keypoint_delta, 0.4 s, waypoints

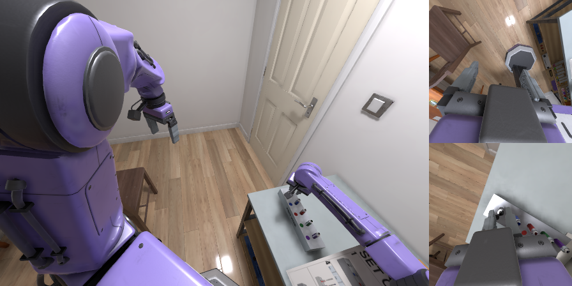R 398 649 363, 22 95 23, 73 0 -69, 23. L -185 336 412, 0 100 0, 86 0 -51, 94. Base. Camera 758, 0 68 73, 100 0 0

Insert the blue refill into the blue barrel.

R500492501501499499500499499 L500500500 B500500500
